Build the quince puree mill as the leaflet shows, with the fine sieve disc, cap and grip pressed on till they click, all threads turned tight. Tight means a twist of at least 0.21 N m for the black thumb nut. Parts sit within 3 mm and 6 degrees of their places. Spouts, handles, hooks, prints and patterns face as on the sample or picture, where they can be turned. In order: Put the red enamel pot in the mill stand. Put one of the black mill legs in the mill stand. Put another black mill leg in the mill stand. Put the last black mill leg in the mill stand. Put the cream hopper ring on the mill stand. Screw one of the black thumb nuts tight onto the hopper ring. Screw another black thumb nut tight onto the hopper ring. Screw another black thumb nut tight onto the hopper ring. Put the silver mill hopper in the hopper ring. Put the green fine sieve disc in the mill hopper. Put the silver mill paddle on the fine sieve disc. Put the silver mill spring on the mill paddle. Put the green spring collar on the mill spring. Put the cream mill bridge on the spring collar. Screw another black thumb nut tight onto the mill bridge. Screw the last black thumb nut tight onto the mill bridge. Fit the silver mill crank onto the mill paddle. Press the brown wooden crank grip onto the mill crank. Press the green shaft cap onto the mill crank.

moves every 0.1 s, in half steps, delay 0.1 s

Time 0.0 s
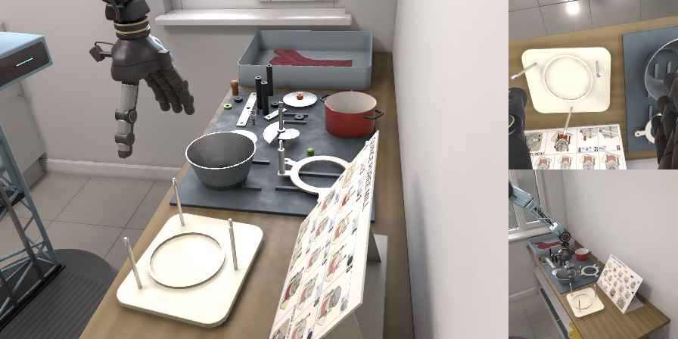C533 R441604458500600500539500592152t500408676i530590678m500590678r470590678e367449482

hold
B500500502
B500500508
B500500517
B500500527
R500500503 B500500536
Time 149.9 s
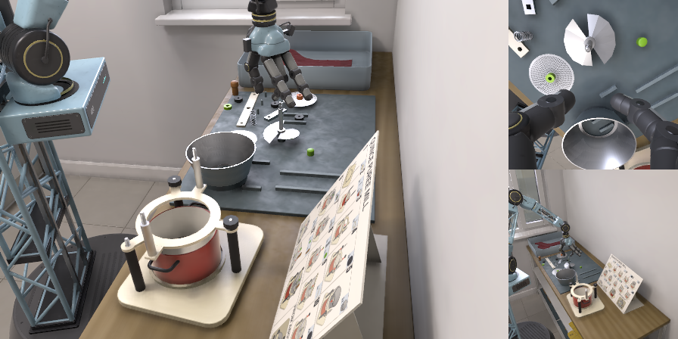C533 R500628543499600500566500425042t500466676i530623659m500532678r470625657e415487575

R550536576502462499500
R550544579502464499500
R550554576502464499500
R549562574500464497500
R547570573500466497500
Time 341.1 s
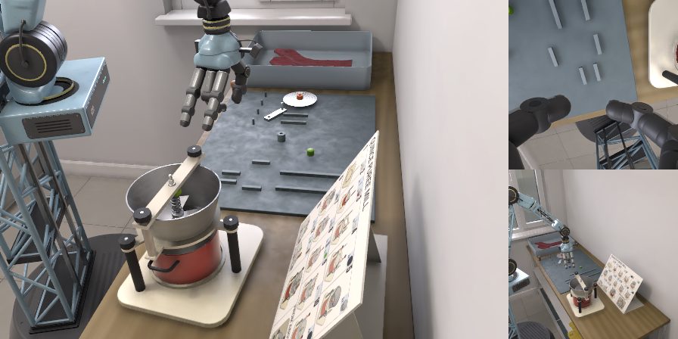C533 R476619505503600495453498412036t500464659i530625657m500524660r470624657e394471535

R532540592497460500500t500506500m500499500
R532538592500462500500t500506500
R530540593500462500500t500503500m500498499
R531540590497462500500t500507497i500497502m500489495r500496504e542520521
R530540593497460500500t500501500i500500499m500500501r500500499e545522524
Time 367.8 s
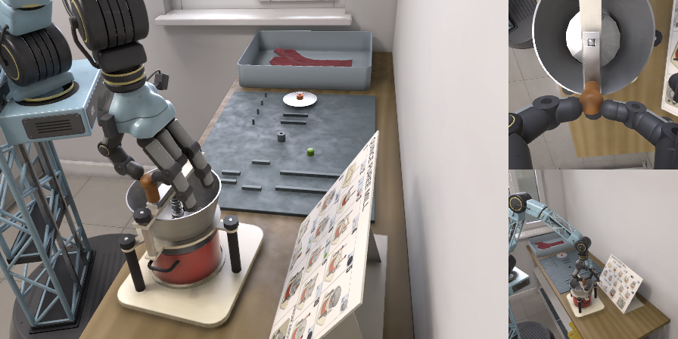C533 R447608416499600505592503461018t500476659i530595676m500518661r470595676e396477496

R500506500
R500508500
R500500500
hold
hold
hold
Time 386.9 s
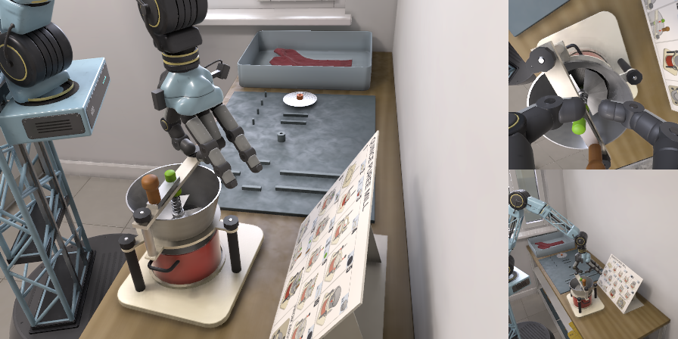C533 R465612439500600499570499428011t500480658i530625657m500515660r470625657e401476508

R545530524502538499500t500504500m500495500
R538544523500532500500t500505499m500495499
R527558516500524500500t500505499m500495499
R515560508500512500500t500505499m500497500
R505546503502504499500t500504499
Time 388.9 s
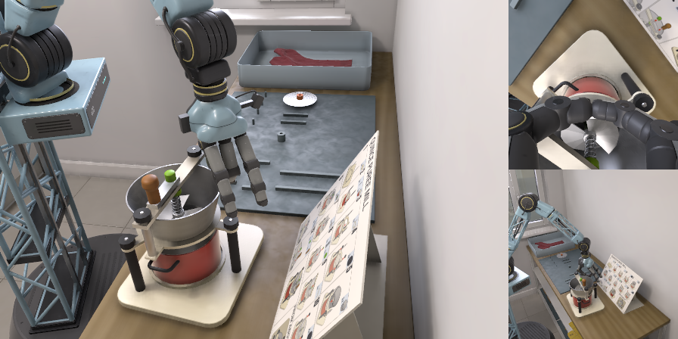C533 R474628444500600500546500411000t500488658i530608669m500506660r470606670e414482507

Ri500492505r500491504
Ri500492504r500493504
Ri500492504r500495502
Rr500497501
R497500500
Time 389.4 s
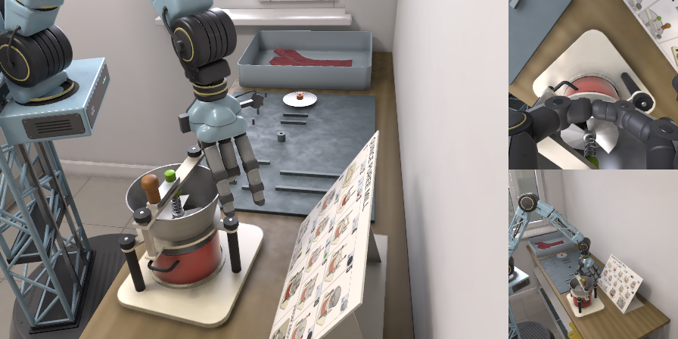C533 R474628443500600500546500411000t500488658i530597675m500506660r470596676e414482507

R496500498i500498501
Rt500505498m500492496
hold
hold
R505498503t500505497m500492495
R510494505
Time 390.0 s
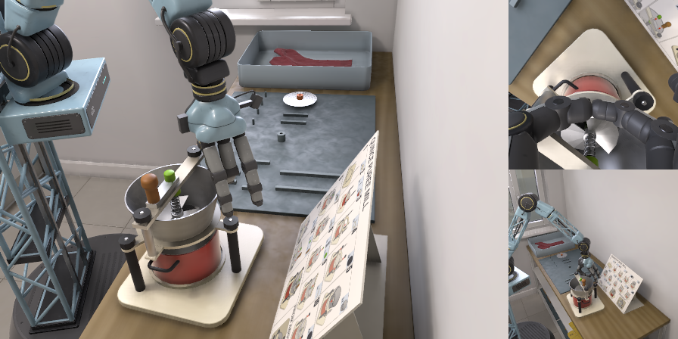C533 R474628443500600500546500411000t500488658i530595676m500506660r470594676e414482507

R508480503t500504497m500493496
R504462502t500505497m500492495
R498438501t500506496m500490494
R498422501t500507496m500489493
R500410500t500508496m500488493
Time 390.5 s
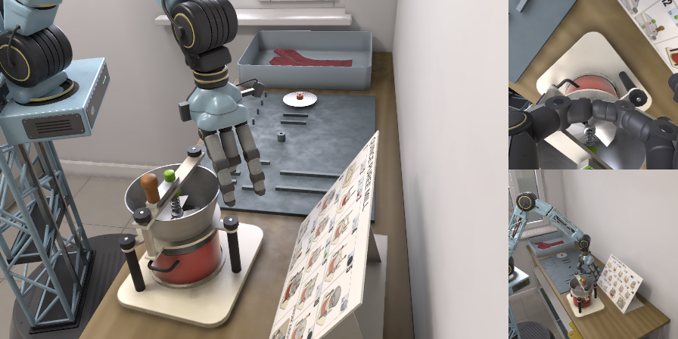C533 R475620444500600500546500411000t500488658i530595676m500506660r470594676e411480509

R502408499t500509495m500486491
R500418500t500508495
R500434500t500504497i500493503m500491495r500493503
R500456500t500500499i500491504m500498498r500492503
R500474500t500499499i500500499m500500499r500501500
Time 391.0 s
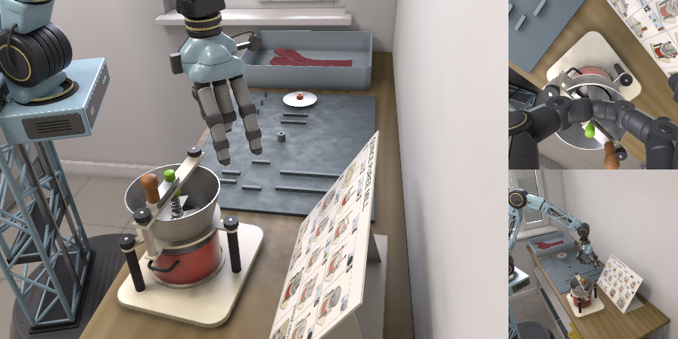C533 R475599444500600500546500411000t500489657i530594677m500506660r470594676e401475514

R500488500t500499499i500510495r500511496
Ri500516492r500516493
Ri500515493r500514493
Ri500510495r500509495
R500498500t500501500i500506497r500506496
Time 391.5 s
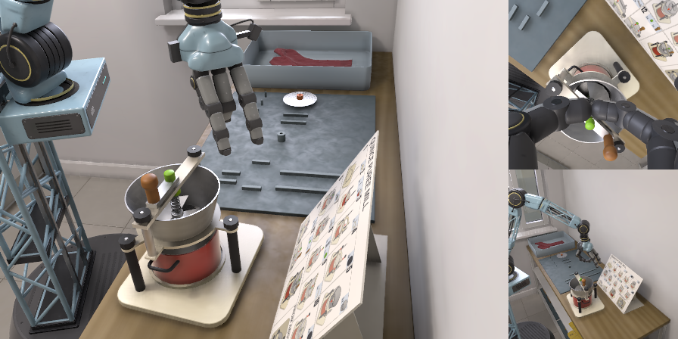C533 R475595444500600500546500411000t500486657i530603672m500507659r470603672e400474515

R500490500i500504498r500504497
R497482500i500503498
R488478495500492500500t500497500i500505496m500503500r500506497
R477482488500484500500t500490501i500511492m500512501r500510493
R465502480500474500500t500486501i500514490m500518501r500513490
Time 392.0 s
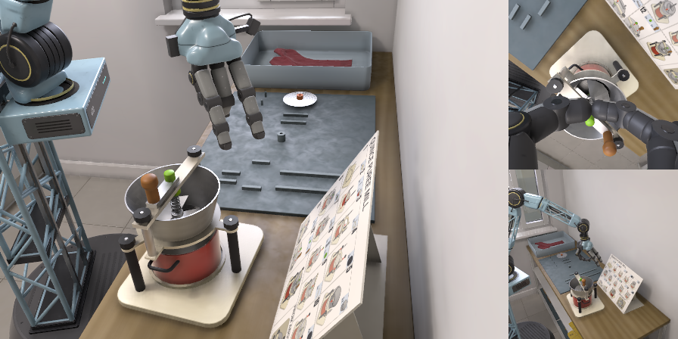C533 R474592444500600500548500412000t500486657i530610668m500508659r470611668e398473515

R456524477500468500500r500507494
R452540475498464501500i500506495r500510491
R449542472498462501500
R448542474500462500500m500501500r500505496
R448542474500464500500r500505496
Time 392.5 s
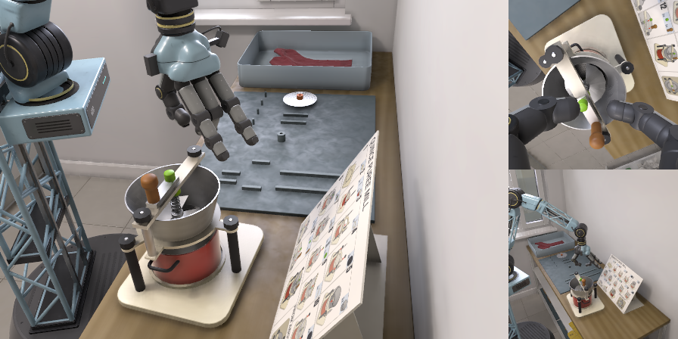C533 R463598438500600499571500430029t500473658i530624658m500525660r470621660e395473512

R452544475500466500500t500501500m500499500
R459542480500470500500t500501500r500501498
R474534485500482500500r500501499
R489524494498492501500r500502498
R497514500r500505496
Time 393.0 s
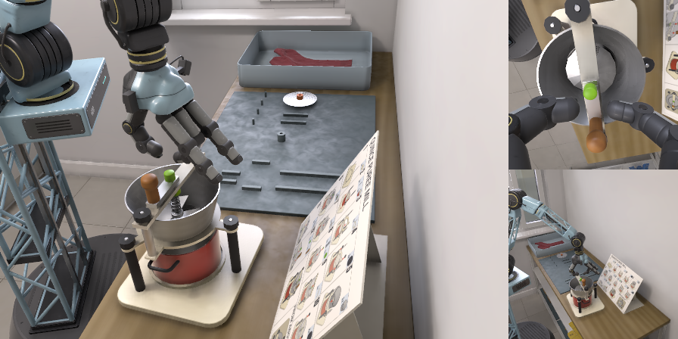C533 R452609432500600500588500452028t500473658i530625657m500525660r470622660e394474507

Rr500504496
Rr500502498
hold
R500498500t500498500m500502500
R500490500t500495500m500505500
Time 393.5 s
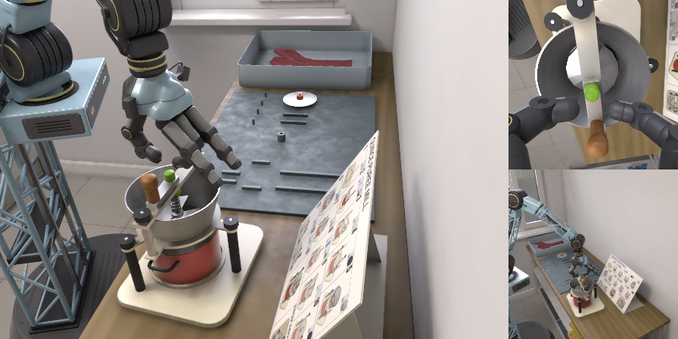C533 R452610432500600499588500452028t500473658i530625657m500525660r470625657e395474507

R500480500t500491500m500509500
R500462500t500491501m500509501
R500444500m500507501
R500424500
R500414500t500498501
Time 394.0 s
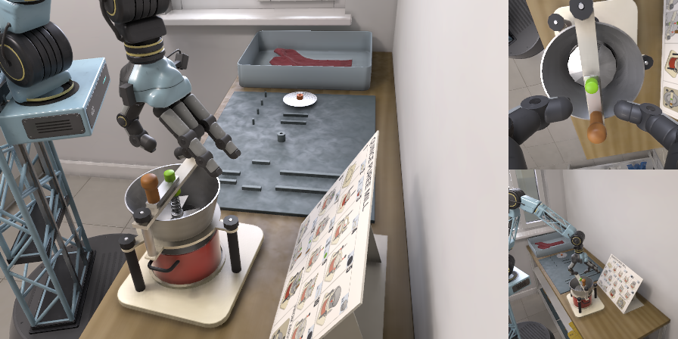C533 R452603432500600499588500452046t500465658i530625657m500534661r470625657e391472509

R500418500
R500432500
R501454502
R503472500
R500488500
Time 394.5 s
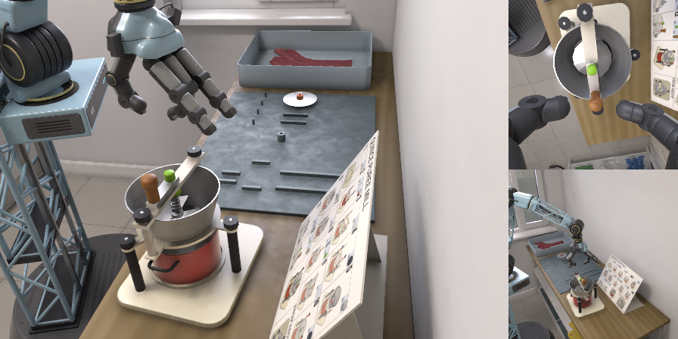C533 R452584432500600499588500452050t500462659i530625657m500535661r470625657e384470514

R500496500
hold
hold
hold
hold
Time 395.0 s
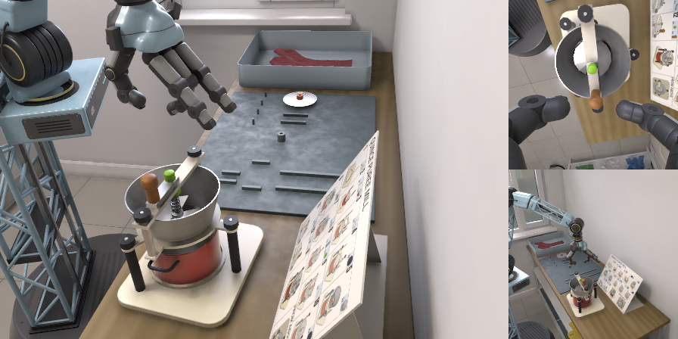C533 R452583432500600499588500452050t500462659i530625657m500535661r470625657e384469514

hold
hold
hold
hold
hold
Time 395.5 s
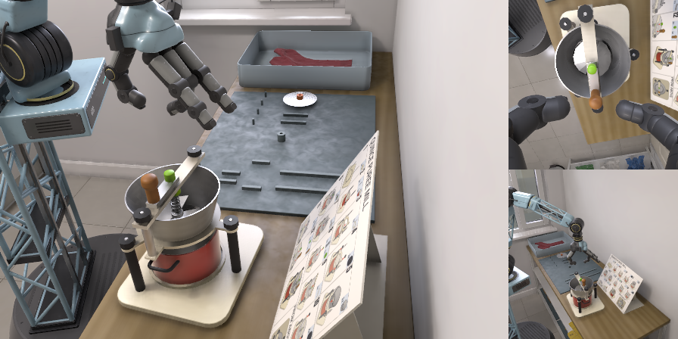C533 R452583432500600499588500452050t500462659i530625657m500535661r470625657e384469514

done
